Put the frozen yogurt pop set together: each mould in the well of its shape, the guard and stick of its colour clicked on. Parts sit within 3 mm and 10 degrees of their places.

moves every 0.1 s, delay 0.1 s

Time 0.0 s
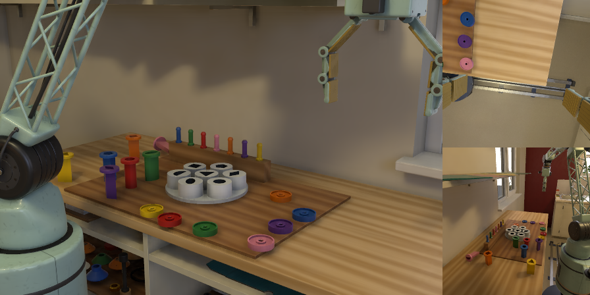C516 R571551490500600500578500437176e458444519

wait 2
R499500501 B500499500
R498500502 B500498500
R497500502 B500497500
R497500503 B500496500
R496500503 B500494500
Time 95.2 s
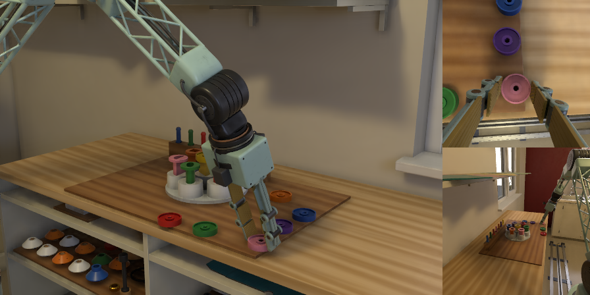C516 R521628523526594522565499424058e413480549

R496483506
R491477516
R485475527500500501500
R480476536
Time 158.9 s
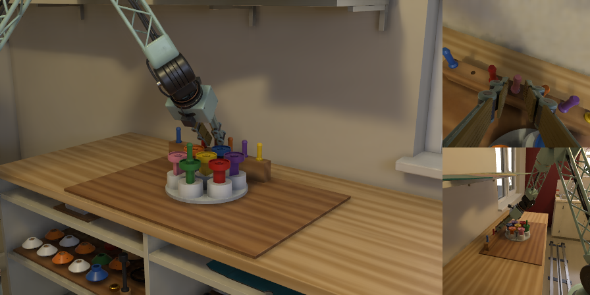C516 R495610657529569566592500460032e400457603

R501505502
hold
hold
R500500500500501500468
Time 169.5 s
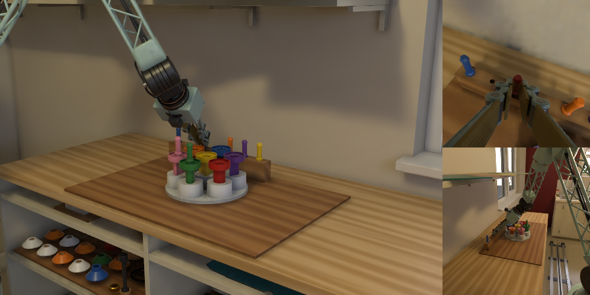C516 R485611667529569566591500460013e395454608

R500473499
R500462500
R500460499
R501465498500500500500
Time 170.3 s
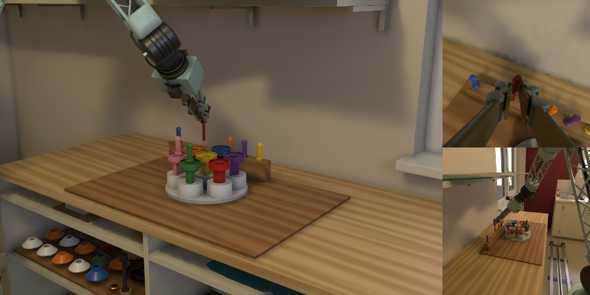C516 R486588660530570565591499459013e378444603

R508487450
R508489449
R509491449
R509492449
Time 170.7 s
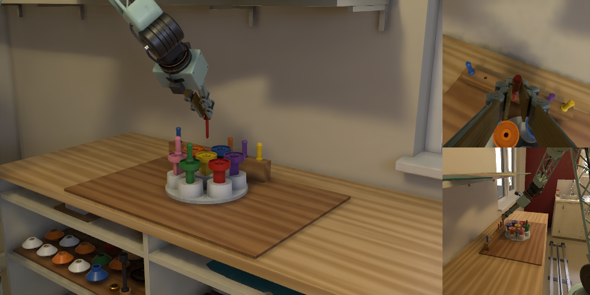C516 R489582639529569566591500459013e378444594

R509493449
R509493449
R509494449
R508495448
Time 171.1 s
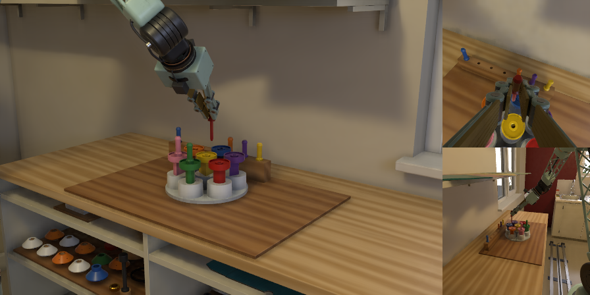C516 R493579619529569566591500459013e379446584

R509498449
R509501451
R507507461
R504511472
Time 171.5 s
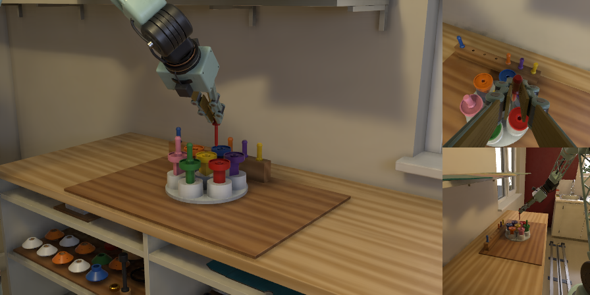C516 R496578598529569566592500460013e383450574

R503515486
R501513495
R501509500499501500500
hold
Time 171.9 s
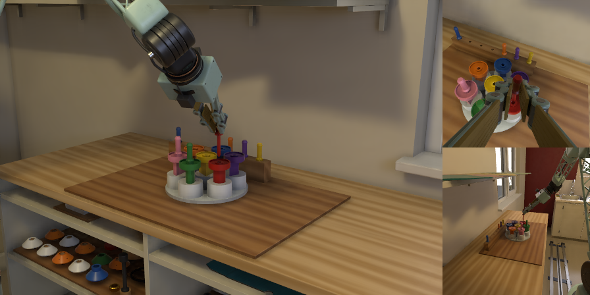C516 R497583592529569566591500459013e386452572

hold
R500502501
R500504501
R501507501
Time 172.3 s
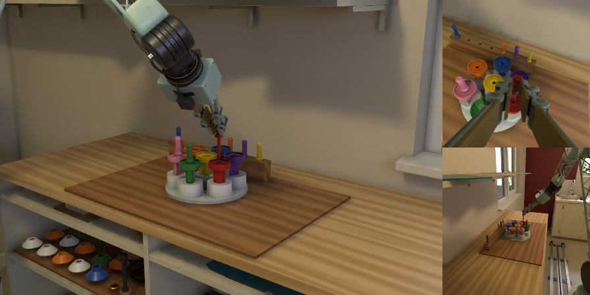C516 R497584593530569566591500459013e386452572

R500509500
R500513500
R500516500
R500523500
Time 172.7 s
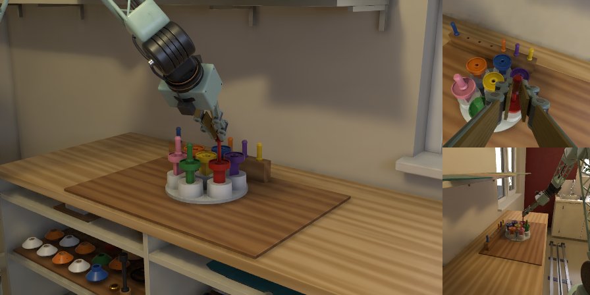C516 R497588593530569566591500459013e389454571

R500528500
R500527500
R500521500
R499515500
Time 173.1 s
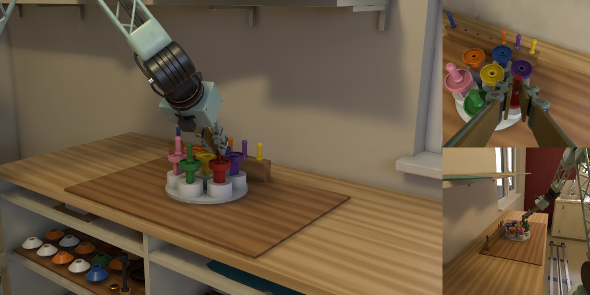C516 R497598593529569566591500459013e394458568

R500512500
R499509500
R500511501
hold
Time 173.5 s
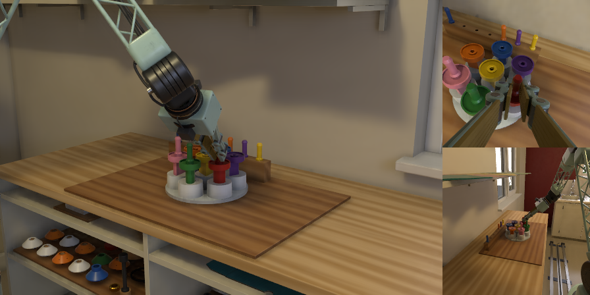C516 R497601593530568567591500459013e395459568

R501510501
R501507501
R501503501
R500499501
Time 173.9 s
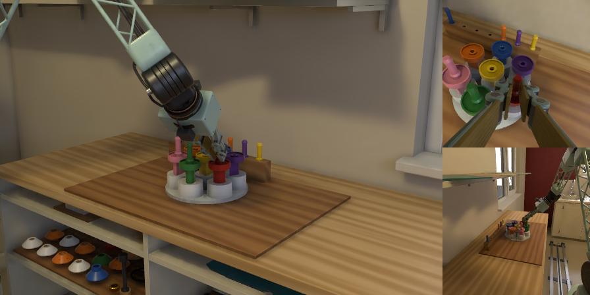C516 R497601593530568567591500459013e395459568

R500496501
R500495500
hold
R500499500
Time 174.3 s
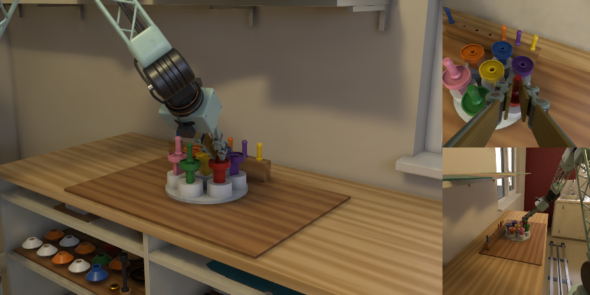C516 R497600593530569566591500459013e394458569

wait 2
R500502500
R500504500500500500518
R500504500
hold
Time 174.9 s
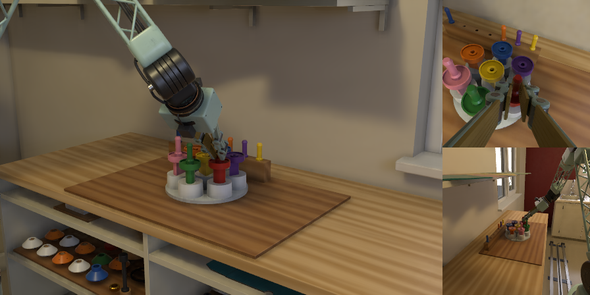C516 R497601593530569566591500459017e395458568

hold
R500499500
R500494500
R500487500
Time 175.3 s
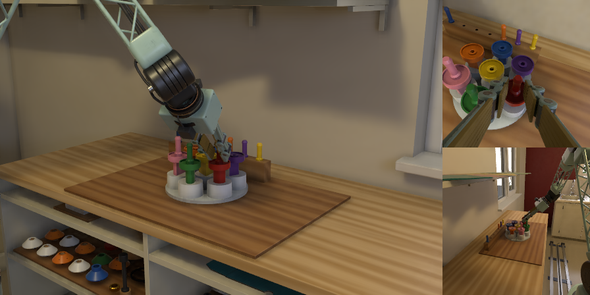C516 R497601593530569566591500459032e394458569

R500474500
R502466502
R506467508
R513476515
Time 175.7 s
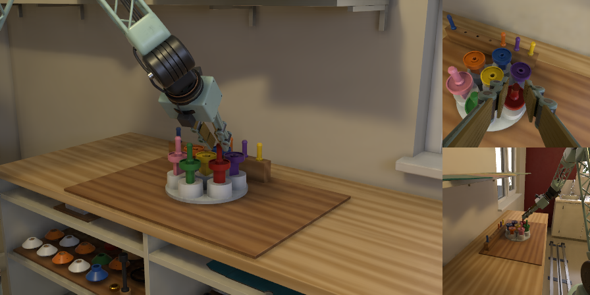C516 R498589593530569565591500459032e389453572

R522491526
R529502533
R532513537
R532518536
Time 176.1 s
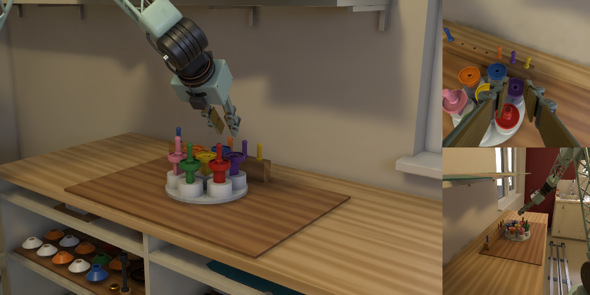C516 R507586604529570565591500459032e395456578

R531521536
R530524536
R527525534
R523525529
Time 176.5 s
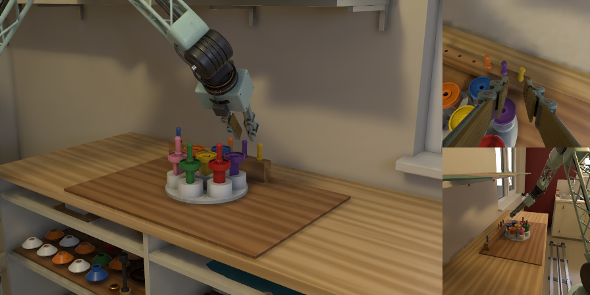C516 R519595619528570566592501460032e407463584

R515521520
R508515512
R503507505
hold
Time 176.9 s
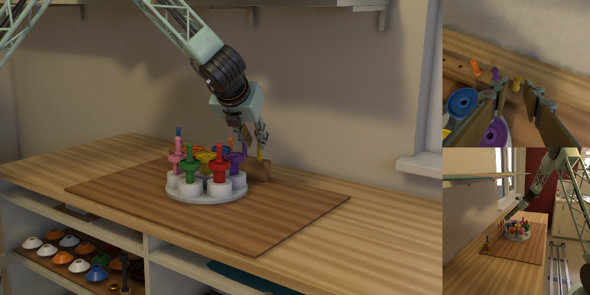C516 R525603627529570566591501460032e412467586

hold
hold
hold
R501506502
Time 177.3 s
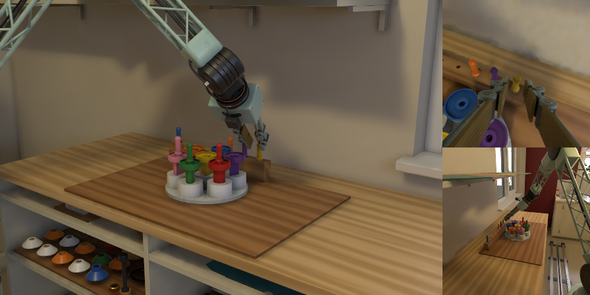C516 R525603627530569566591500459032e412467586

R502512505
R504518509
R505517511
R504514509
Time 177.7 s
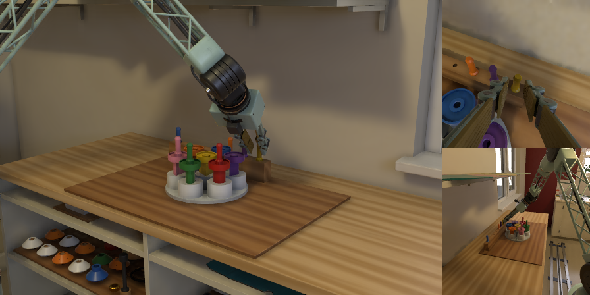C516 R526609630529569566591500459032e415470588

R503510506
R501505502
R501502501
hold
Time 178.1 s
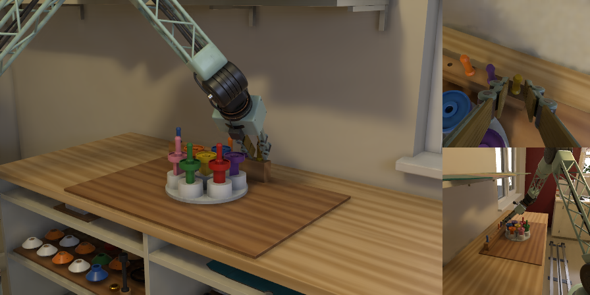C516 R527612632529569566591500459032e417472588

R500499500500500500468
hold
R500500500
hold
hold
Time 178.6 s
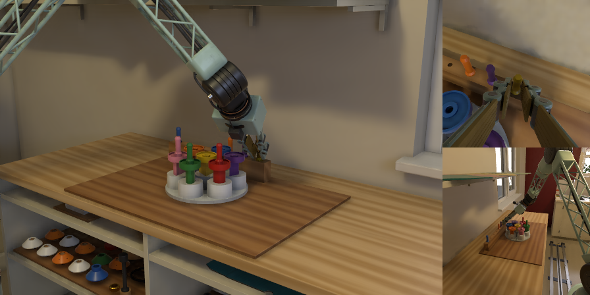C516 R527612632529569566591500459014e417472588

hold
R500499500
R500494500
R500485500
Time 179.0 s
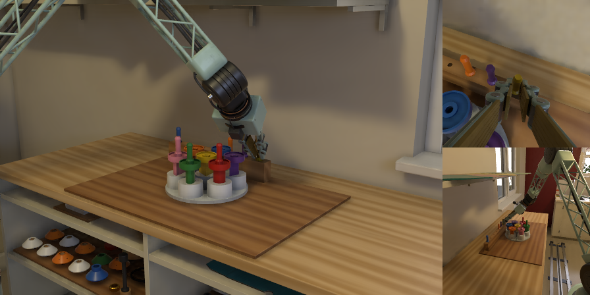C516 R527611632530569566591500459013e417472588

R500472500
R499461500499500500500
R499458500
R496461498
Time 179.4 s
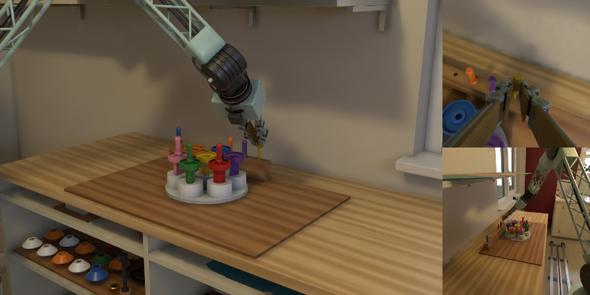C516 R527597632530570565591499459013e409465590

R486468492
R474471485
R464475480
R458479477
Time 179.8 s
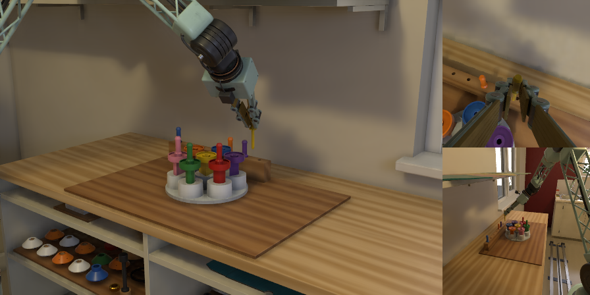C516 R518585627531569565591498458013e397456588

R455484476
R454486475
R454490476
R456494477
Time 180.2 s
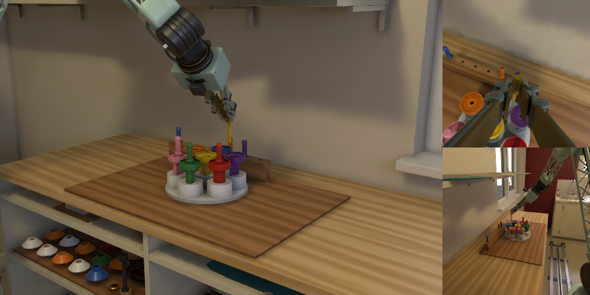C516 R499578616532569565590498457013e382447585

R464502481
R475510486
R487515493
R496515497
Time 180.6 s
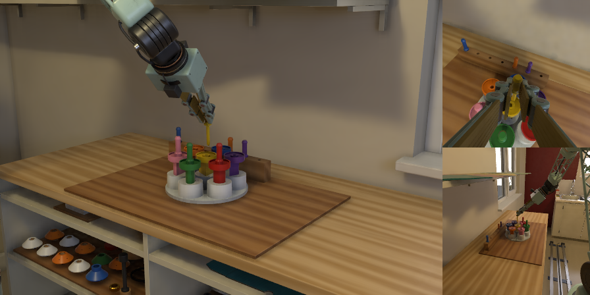C516 R488581610531569565591499458013e377445582

R500510500
hold
R500500500500500500500
R500500500
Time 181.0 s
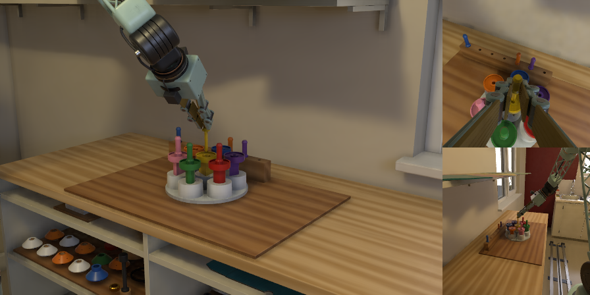C516 R488583610530570565591500459013e379446581

hold
R500501500
R500503500
R500506500
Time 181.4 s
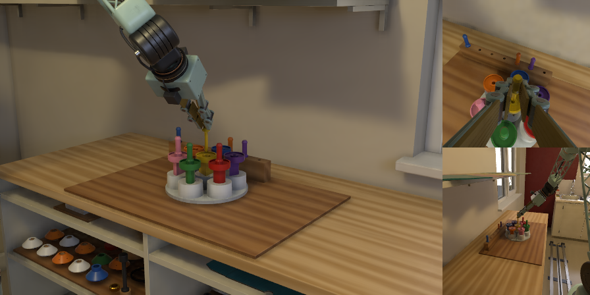C516 R488584610530569566591500459013e379446581

R500509500
R501513500
R500517500
R500523500
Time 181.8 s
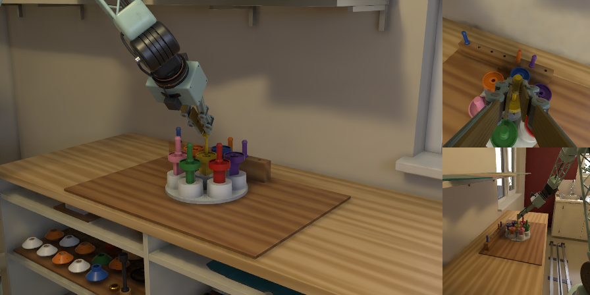C516 R488589610529569566591500459013e382448580

R500527499
R501527500
R500522500
R499516500
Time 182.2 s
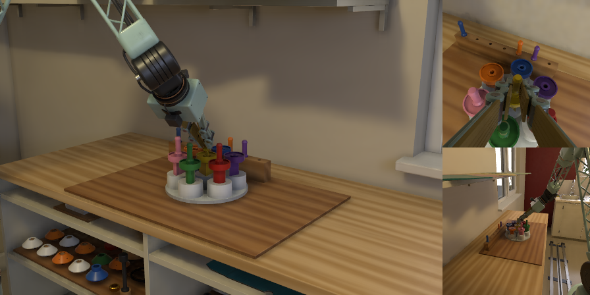C516 R488599610529569566591500459013e389452578

R500511500
R500509499
R501510500
R500511501
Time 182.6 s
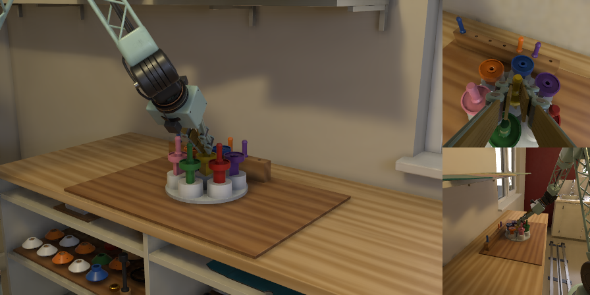C516 R488601610530568567591500459013e390453577

R500510501
R501506501
R501502501
R501498501
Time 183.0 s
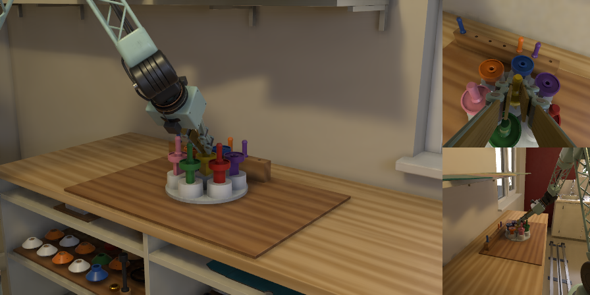C516 R488601610530568567591500459013e390453577

R500495501498500501500
R500495500
hold
hold
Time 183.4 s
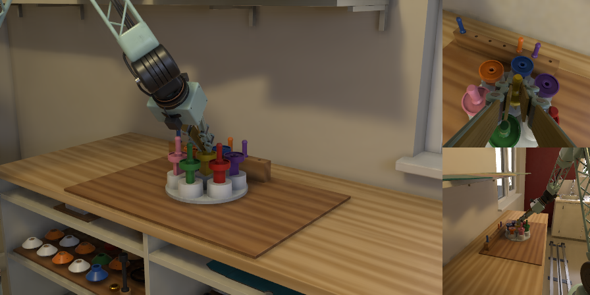C516 R488600610530570565591500459013e389452578

hold
hold
R500502500
R500504500500500500518
hold
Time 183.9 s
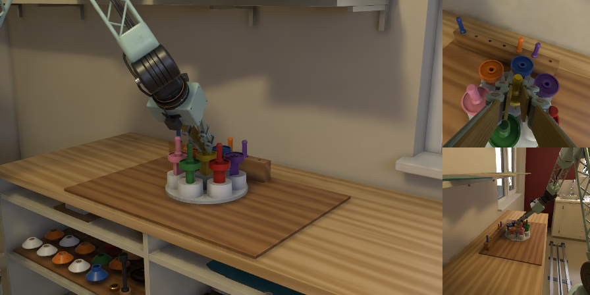C516 R488600610530569566591500459013e389452578

hold
hold
hold
hold
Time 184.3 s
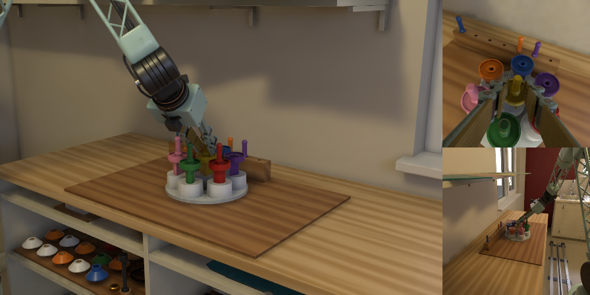C516 R488601610530569566591500459032e389453578

R500499500
R500493500
R500484500
R500471502
R501462504
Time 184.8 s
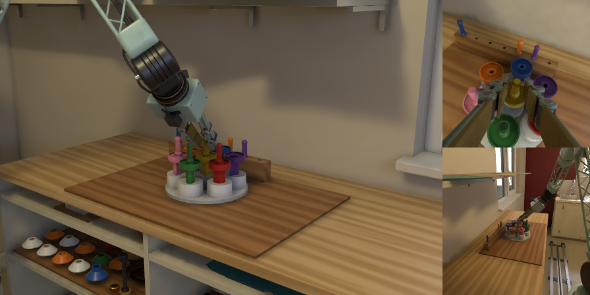C516 R488594610530569566591500459032e385450579

R505466513
R511478523
R517497536
R520510543
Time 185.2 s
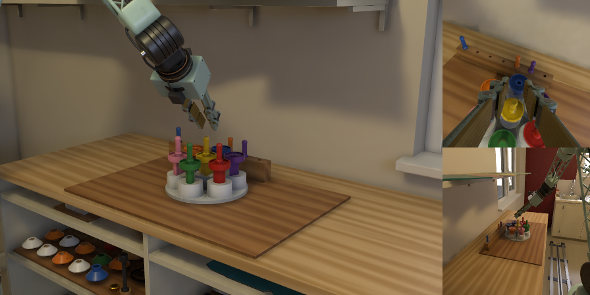C516 R492585619529570565591500459032e382447585

R522522547
R521527546
R518531541
R516532535
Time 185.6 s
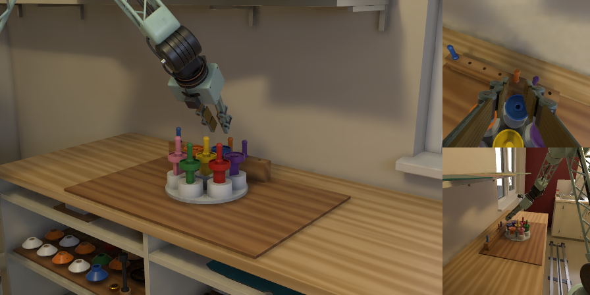C516 R500595637528570565591501460032e393452593

R511527524
R506520514
R502510505
hold
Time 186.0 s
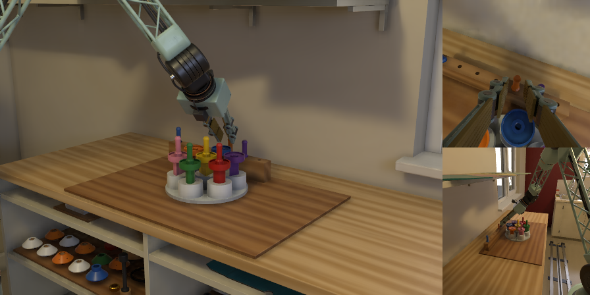C516 R503603645529570566591500459032e399457596

hold
R500500500
R500502501
R502506504
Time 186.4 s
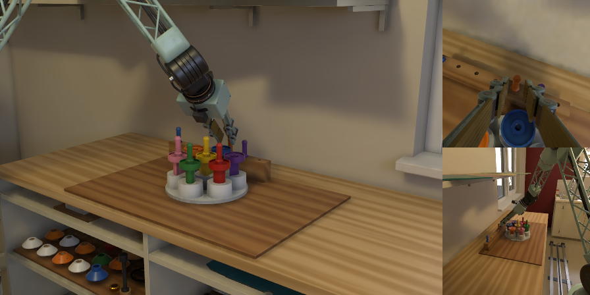C516 R503603645530569566591500459032e399457596

R504512507
R505516510
R505517510
R504514509
